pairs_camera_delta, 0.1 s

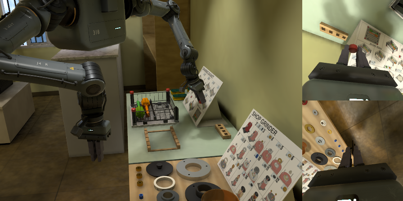R -177 184 961, 4 94 34, -98 -3 19, 12. L 283 -3 1638, 41 80 45, -37 -30 88, 25. Base. Camera 742, -4 -94 -34

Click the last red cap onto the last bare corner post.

R: position x=+0 y=+0 z=+0 | L: position x=-45 y=-7 z=+25 rotation rx=+0.2 ry=+5.2 rz=+1.9 grip=-25
